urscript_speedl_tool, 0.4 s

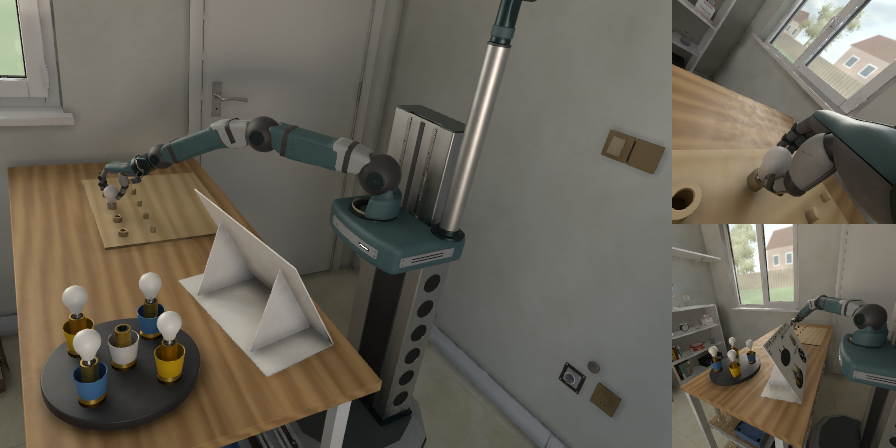R -625 725 1492, -33 94 11, -90 -34 28, 39, tips 15 18 125, 21 73 126, 4 72 125. Base. Camera 796, 6 44 89, 99 -14 0

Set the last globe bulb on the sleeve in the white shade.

speedl(in_tool([0.000, 0.000, 0.000, 0.00, 0.00, 0.00]), a=5)
rq_move(196)
set_thumb([0.001, 0.019, -0.004])
set_index([0.000, -0.011, -0.003])
set_middle([0.001, -0.002, 0.000])
set_base([0.000, 0.000, 0.000])
